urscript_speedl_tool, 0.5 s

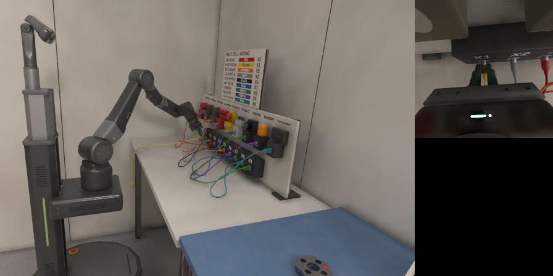R 0 428 1688, 52 83 21, 38 0 -92, 12. Base. Camera 1328, 2 25 97, 100 -7 0

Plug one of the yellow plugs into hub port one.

speedl(in_tool([0.000, 0.000, -0.001, 0.00, 0.00, 0.00]), a=5)
rq_move(185)
set_base([-0.001, 0.000, 0.001])
